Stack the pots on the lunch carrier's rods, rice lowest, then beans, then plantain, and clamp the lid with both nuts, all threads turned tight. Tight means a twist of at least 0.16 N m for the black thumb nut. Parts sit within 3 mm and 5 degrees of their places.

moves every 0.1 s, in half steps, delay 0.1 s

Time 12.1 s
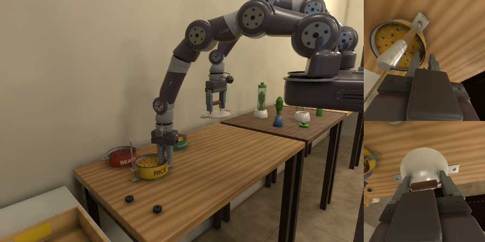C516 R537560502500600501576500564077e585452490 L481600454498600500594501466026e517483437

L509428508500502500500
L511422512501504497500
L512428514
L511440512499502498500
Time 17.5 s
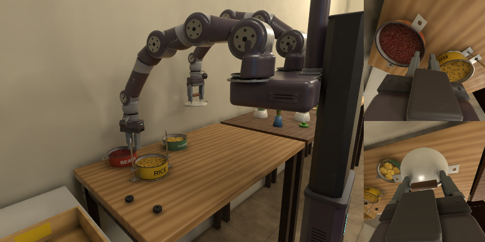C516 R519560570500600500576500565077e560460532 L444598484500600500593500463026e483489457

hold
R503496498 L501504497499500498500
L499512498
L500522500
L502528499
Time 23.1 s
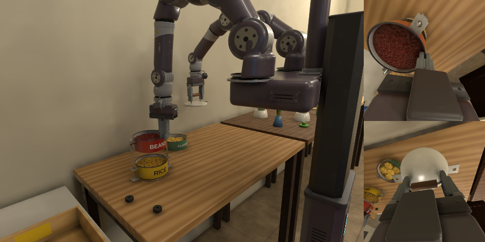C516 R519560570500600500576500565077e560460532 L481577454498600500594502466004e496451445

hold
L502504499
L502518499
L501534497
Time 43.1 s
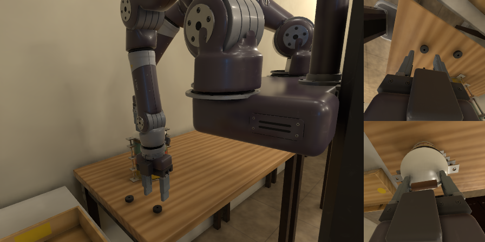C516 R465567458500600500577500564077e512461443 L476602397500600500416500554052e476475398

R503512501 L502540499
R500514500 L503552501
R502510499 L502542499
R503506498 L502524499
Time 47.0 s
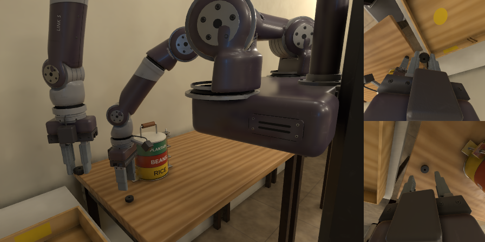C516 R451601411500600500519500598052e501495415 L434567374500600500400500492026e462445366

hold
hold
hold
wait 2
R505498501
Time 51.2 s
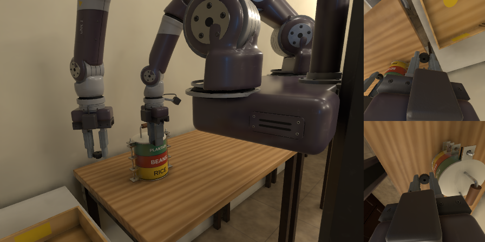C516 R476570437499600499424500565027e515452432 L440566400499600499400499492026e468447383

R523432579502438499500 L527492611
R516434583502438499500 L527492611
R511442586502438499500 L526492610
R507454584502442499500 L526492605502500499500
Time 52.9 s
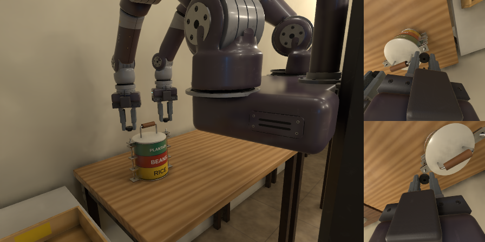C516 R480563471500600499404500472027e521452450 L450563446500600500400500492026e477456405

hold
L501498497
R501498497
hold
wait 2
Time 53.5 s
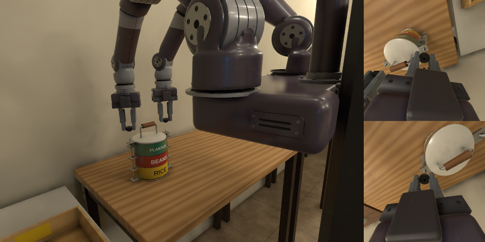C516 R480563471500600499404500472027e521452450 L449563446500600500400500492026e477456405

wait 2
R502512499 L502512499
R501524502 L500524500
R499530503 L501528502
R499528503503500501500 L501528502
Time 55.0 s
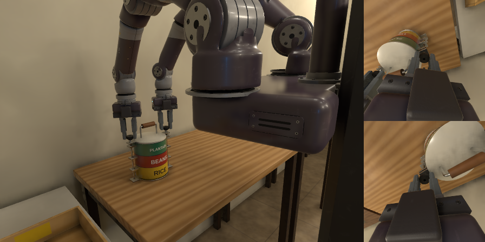C516 R480571472500600500404500472027e518459452 L449572446500600500400500492026e476463407

R502506499 L502506499
R502506499 L502506499
R502504499500504500500 L502504499500504500500
R502502499500520500500 L501500497502522499500
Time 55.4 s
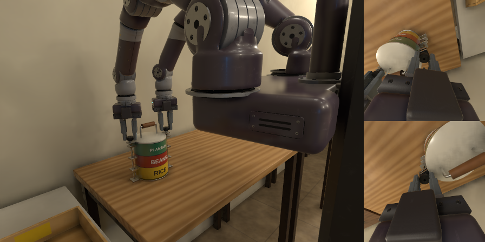C516 R480572472500600500404500472027e518460452 L449573446500600499400500492026e476464408

R502502499500542500500 L501500497502542499500
R502502499501572502500 L501502497500570500500
R502502499501596502500 L501502497498596501500
R502502499500608500500 L501502497498608501500
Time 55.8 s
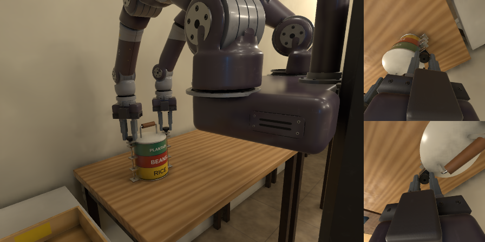C516 R480573472500600500403500523027e518460452 L449573446500600500409500542026e475464407

R502502499500610500500 L501502497498608501500
R503502498501608502500 L501502497498608501500
R503502498501608502500 L501502497498608501500
R503502498500610500500 L501502497499610503500
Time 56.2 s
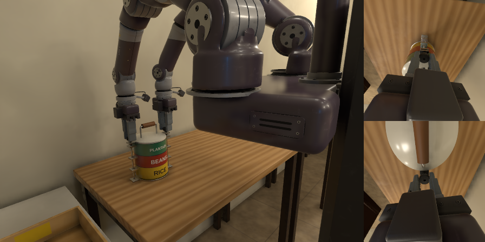C516 R480573472500600500441500581027e518460452 L449573446500600500459500591026e475464408

R503502498500610500500 L501502497499610503500
R503502498501610502500 L501502497498608501500
R503502498500610500500 L501502497498608501500
R503502498500610500500 L501502497499608503500
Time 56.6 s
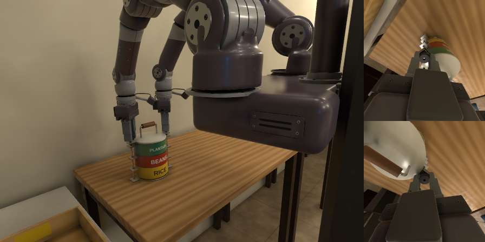C516 R480573472500600500519500598027e518460452 L449573446500600500538500593026e475464408

R502502496500610500500 L501502497498610501500
R502502496500608500500 L501502497498610501500
R502502496500608500500 L501502497499608503500
R502502496500610500500 L501502497499608503500
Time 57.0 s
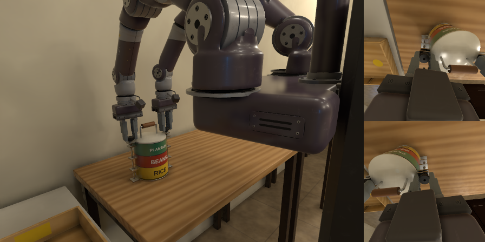C516 R480573472500600500584500554027e518460452 L449573446501600500594500535026e475464408

R502502496500610500500 L501502497499608503500
R502502496500608500500 L501502497499610503500
R502502496500608500500 L501502497499610503500
R502502496500610500500 L501502497501610502500
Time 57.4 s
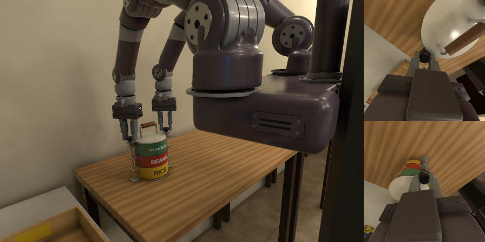C516 R480573472501600500597499475027e518460452 L450573446501600500590499456026e475464408

R502502496501610502500 L501502497501608502500
R502502496501610502500 L501502497501608502500
R502502496500608500500 L501502497501608502500
R501502497500608500500 L501502497501608502500
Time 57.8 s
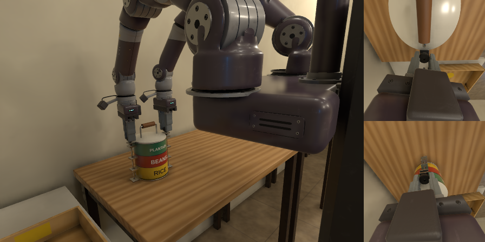C516 R480573472501600500539500408027e518460452 L450573446501600499520499402026e475464408

R501502497501606502500 L501502497501606502500
R501502497501584502500 L501502497501584502500
R501502497500554500510 L501502497501554502510
R501502497500500500509 L501502497501498502500
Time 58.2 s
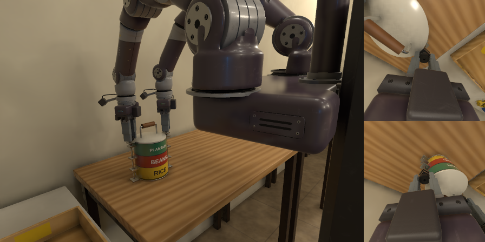C516 R480573472500600500482500402027e518461452 L450573446500600499463500407026e475464408

R501500497500448500500 L501502497503448501500
R502498499500414500500 L502498499502414499500
R502498499501398502500 L503496498500398500500
R502498499501390502500 L502496499500390500500
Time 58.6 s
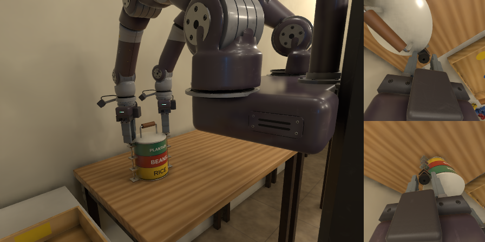C516 R480573472501600500525500403036e518461452 L449574446500600500505500400036e476464408

R503498498500390500500 L502498499502390499500
R503498498499390498500 L502498499502390499500
R501498497500390500500 L502500499500390500500
R499498498500392500500 L502498499500392500500
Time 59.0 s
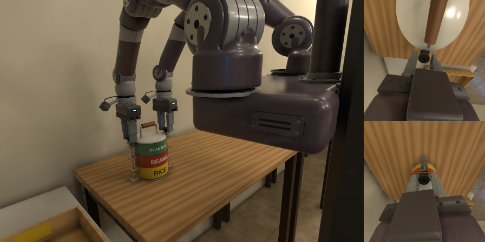C516 R480573472501600500588499453036e518461452 L449574446500600500577500436036e476464408

R502498499500390500500 L501498497500390500500
R502498499500390500500 L502498496502390499500
R502498499500392500500 L502498499502392499500
R502498499500390500500 L502498499499390498500
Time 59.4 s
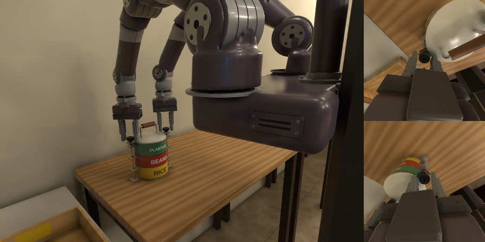C516 R480573472500600500594500533036e518461452 L450574446500600500599500514036e476464408

R502500499500390500500 L502498499499390498500
R502500499500390500500 L502500499502390499500
R503498498502392499500 L502500496502392499500
R503498498502392499500 L502498496500390500500
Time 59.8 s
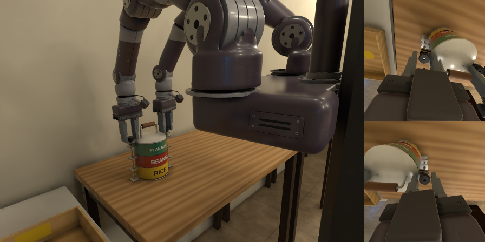C516 R480573472500600500539500592036e518461452 L449574446500600500557500582036e475464408

R501498497500390500500 L502498499500390500500
R501498497500390500500 L502498499502390499500
R502498499500390500500 L502498499502392499500
R502498499500390500500 L502498499500392500500
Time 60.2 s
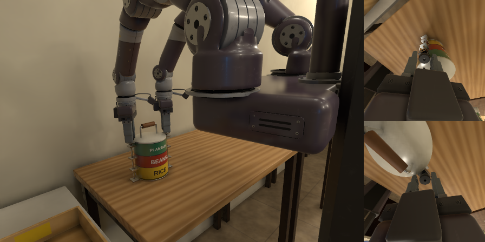C516 R480573472500600500459500591036e518461452 L449574446500600500477500597036e475464408

R502498499500390500500 L502498499500390500500
R502498499500390500500 L502498499500390500500
R502498499502392499500 L501498497500390500500
R502498499502392499500 L503498498502390499500
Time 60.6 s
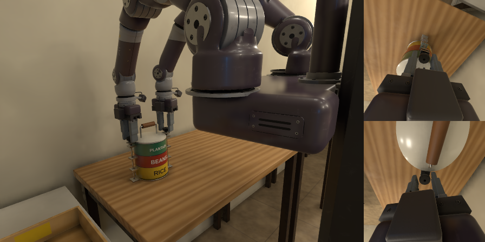C516 R480573472500600500405500531036e518461452 L449574446500600499413501549036e475464408

R501498497500392500500 L503498498502394499500
R501498497500404500500 L501498497500404500500
R502498499500422500500 L499498498500422500500
R502498499500454500500 L502498499501454502500
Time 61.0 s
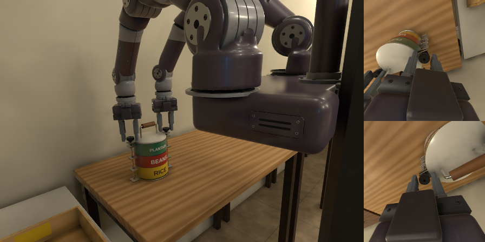C516 R480573472501600500410501457036e518461452 L449574446501600500403500476036e475464408

hold
hold
L502498499
R502498499500506500464 L502498499500506500464
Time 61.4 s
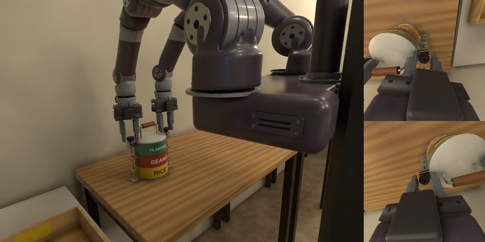C516 R480573472501600500416500446036e518461452 L450574446500600500407500464036e476464408

R502500499501532502500 L502498499500532500500
R502500499501564502500 L502498499500564500500
R502500499500588500500 L502498499500588500500
R502500499498602501500 L502498499498602501500
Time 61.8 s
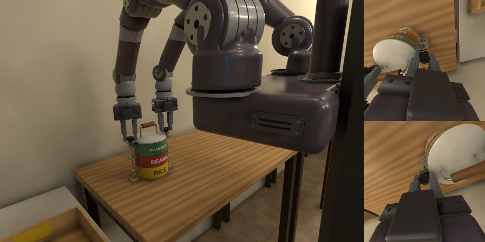C516 R480573472500600500401500485026e518461452 L449574446500600500400500505027e475464408

R502500499499608503500 L502498499498608501500
R502500499500610500500 L502498499498610501500
R502500499500610500500 L502498499500610500500
R503500498501610502500 L502498499501610502500
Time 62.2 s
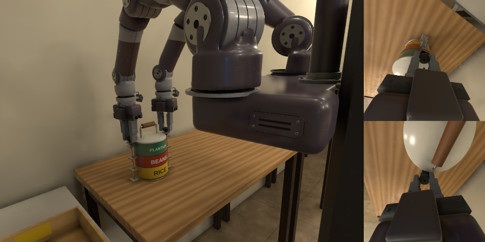C516 R480573472500600500422500563026e518461452 L449574446501600500436501577027e475464408

R503500498501610502500 L503498498499610503500
R503500498501610502500 L503498498499610503500
R503500498501610502500 L503498498500610500500
R503500498501610502500 L503498498500610500500
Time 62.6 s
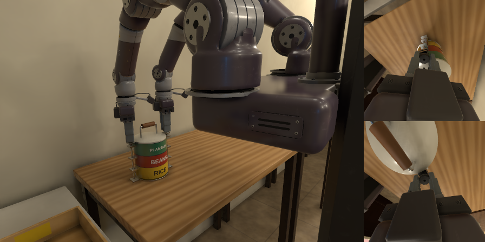C516 R480573472500600500494500600026e518461452 L449574446500600500514500599027e475464408

R503500498500610500500 L503498498501610502500
R503500498500610500500 L502498496499610503500
R503500498500610500500 L502498496498610501500
R502500496500610500500 L502498496498610501500
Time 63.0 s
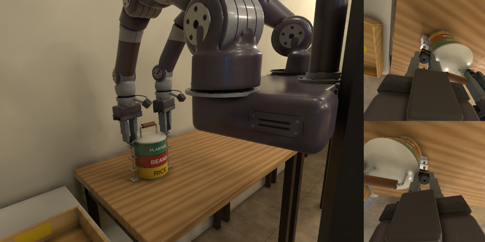C516 R480573472500600500562500579026e518461452 L449574446500600500576500565027e475464408

R502500496500610500500 L502498496498610501500
R502500496500610500500 L502498496498610501500
R502500496500610500500 L502500496499610503500
R502500496500610500500 L501500497499610503500
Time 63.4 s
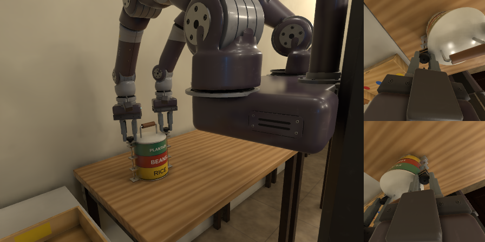C516 R480573472500600500600500508026e518461452 L450574446500600500599500488027e475464408

R502500496500610500500 L501500497499610503500
R502500496500610500500 L501500497499608503500
R502500496500610500500 L501500497499610503500
R502500496500608500500 L501500497501610502500
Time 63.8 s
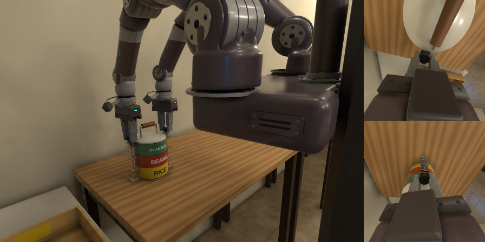C516 R480573472500600500573500431026e518461452 L450574446500600500558499418027e475464408

R502500496500608500500 L501500497501608502500
R501500497500608500500 L501500497501606502500
R501500497500596500500 L501500497501596502500
R501500497500572500510 L501500497501574502510
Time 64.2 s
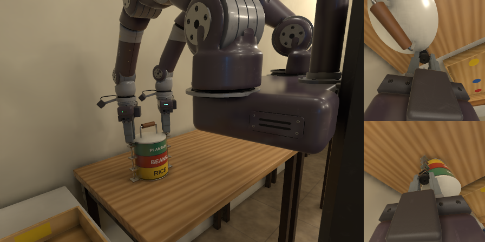C516 R480573472500600500501500400026e518461452 L450574446501600499481500402027e475464408

R501500497500514500500 L501500497501514502509
R501498497500454500500 L500498500501452502500
R502498499500414500500 L500496500502414499500
R502498499500396500500 L502496499502396499500
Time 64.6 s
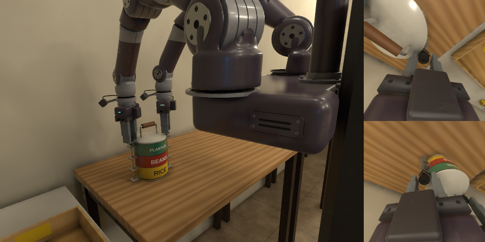C516 R480574472500600500515500401036e518461452 L449574446500600500495500400036e475464408

R502498499500392500500 L502498499500392500500
R502498499500390500500 L502498499500390500500
R502498499500390500500 L502498499500390500500
R502498499500390500500 L502498499500390500500
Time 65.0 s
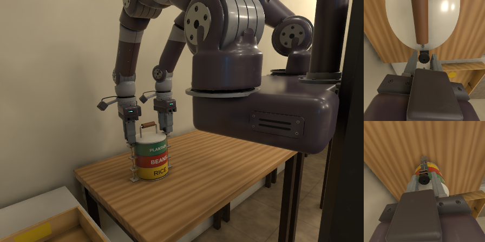C516 R480574472500600500576500436036e518461452 L449574446500600500562500422036e475464408

R501498497500390500500 L502498499502390499500
R501498497500390500500 L502498496502390499500
R502498499500390500500 L502498496500390500500
R502498499500390500500 L502498499500390500500
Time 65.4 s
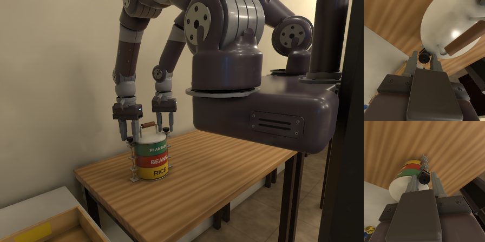C516 R480574472500600500599500513036e518461452 L450574446500600500600500493036e476464408

R502498499500390500500 L502498499502390499500
R502498499500390500500 L502498499502392499500
R502498499502392499500 L502498499500392500500
R503498498502392499500 L502498499500390500500
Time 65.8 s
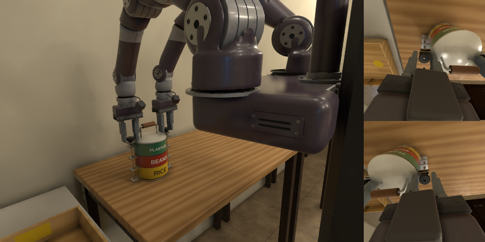C516 R480573472500600500557500582036e518461452 L449574446500600500573500569036e476464408

R503498498500390500500 L501498497502390499500
R502498499500390500500 L501498497502390499500
R501498497500390500500 L502498499502390499500
R501498497502390499500 L502500499502390499500
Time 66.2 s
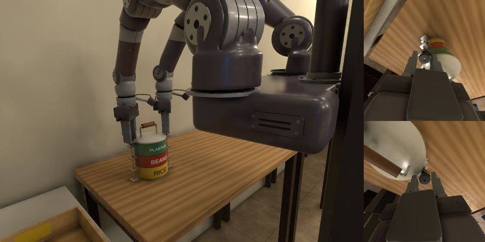C516 R480573472500600500478500598036e518461452 L449574446500600500498500600036e475464408

R502500499502390499500 L502500499500390500500
R502500499500390500500 L502498499500390500500
R502498499500392500500 L503498498502392499500
R502496499500392500500 L502498496502392499500
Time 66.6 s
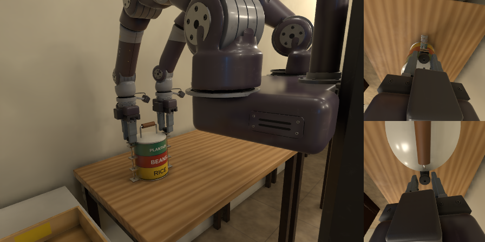C516 R480574472500600500409500541036e518461452 L450574446500600500419500558036e475464408

R503498498500390500500 L501498497500390500500
R502498499500392500500 L502498499500392500500
R502498499502404499500 L502498499502404499500
R502498499500422500500 L502498499502422499500
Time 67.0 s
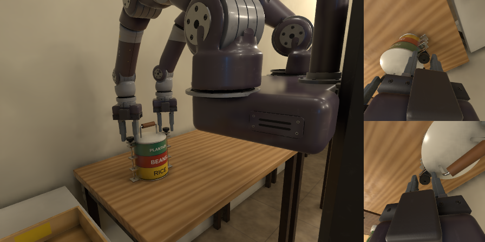C516 R480573472500600500407500464036e518461452 L449574446500600500401500483036e475464408

R501498497500456500500 L502498499500456500500
R501498497501486502500 L502498499500486500500
hold
R502498499500500500500
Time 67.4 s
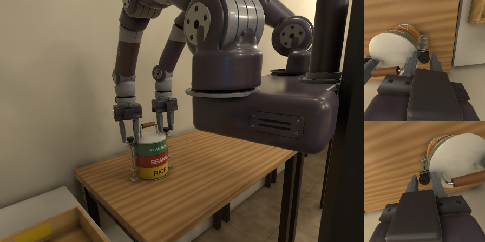C516 R480573472500600500416500446036e518461452 L449574446501600500407501464036e475464408

hold
hold
R502498499500532500464 L501498497498532501464
R502498499500566500500 L501498497499566503500
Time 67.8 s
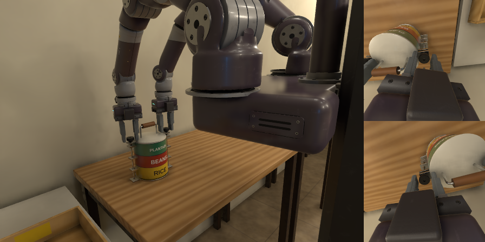C516 R480573472500600500411500454027e518461452 L449574446500600500404500473031e475464408

R502498499500590500500 L503498498501590502500
R502498499500604500500 L502498499500604500500
R502498499500608500500 L502498499500608500500
R502498499500610500500 L502498499501608502500
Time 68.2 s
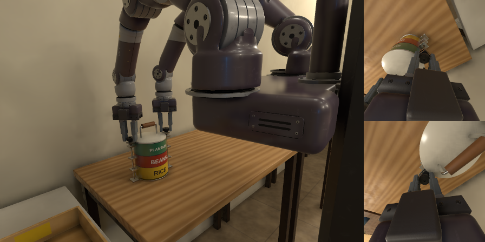C516 R480573472500600500401500516027e518461452 L449574446500600500407501536027e475464408

R502498499500610500500 L502498499499608503500
R503498498500610500500 L502498499498610501500
R503498498501610502500 L503498498500610500500
R503498498500610500500 L503498498501610502500
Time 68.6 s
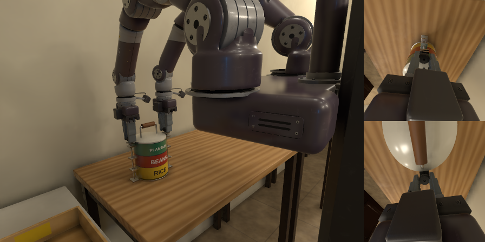C516 R480574472500600500445500584027e518461452 L449574446501600500463501593027e475464408

R503500498500610500500 L503498498499610503500
R503500498501610502500 L503498498499610503500
R503500498500608500500 L503498498500610500500
R503500498500610500500 L502498496500610500500
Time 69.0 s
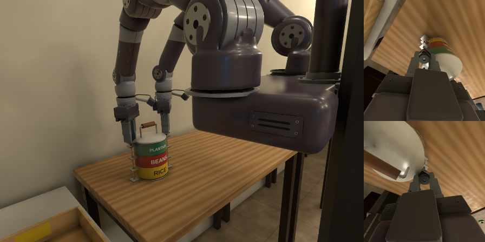C516 R480574472500600500525500597027e518461452 L449574446500600500543500590027e475464408

R503500498500610500500 L502498496498610501500
R503500498500610500500 L502498496498610501500
R502500496500610500500 L502498496501610502500
R502500496500610500500 L502498496499610503500
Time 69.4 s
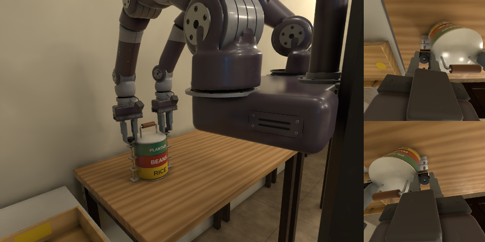C516 R480574472500600500593500538027e518461452 L449574446500600500598500518027e475464408

R502500496500610500500 L501498497499610503500
R502500496500610500500 L501498497499610503500
R502500496500610500500 L501498497499610503500
R502500496500610500500 L501500497499610503500
